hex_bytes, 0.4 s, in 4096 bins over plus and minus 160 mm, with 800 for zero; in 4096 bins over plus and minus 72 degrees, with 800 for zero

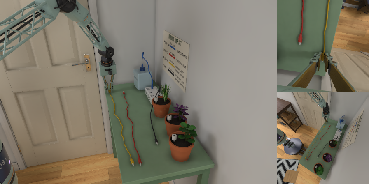R -252 750 1465, -5 98 17, -96 0 -26, 13. Camera 776, -1 47 88, 100 3 0

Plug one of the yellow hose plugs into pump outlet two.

85371F5B88318707B8FF8
